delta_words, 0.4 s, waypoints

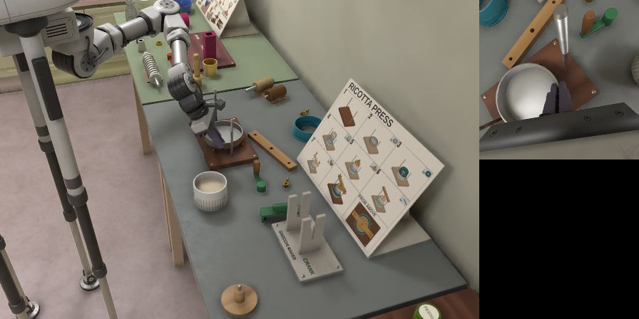R -54 939 1231, 50 87 -6, -12 0 -99, 3. Base. Camera 989, 0 63 78, 100 0 0

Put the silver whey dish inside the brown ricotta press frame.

R down 12 tipaway 0 close 3 B500500500
